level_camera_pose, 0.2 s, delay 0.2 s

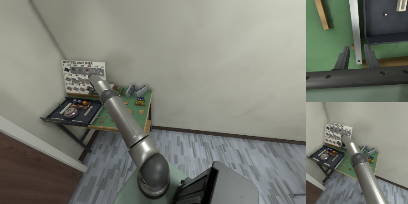R -446 632 675, 0 100 0, -99 0 14, 31. Camera 688, 0 70 71, 100 0 0
R388658419500600500401500514031

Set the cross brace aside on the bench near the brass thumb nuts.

R388662419500600500401500515024
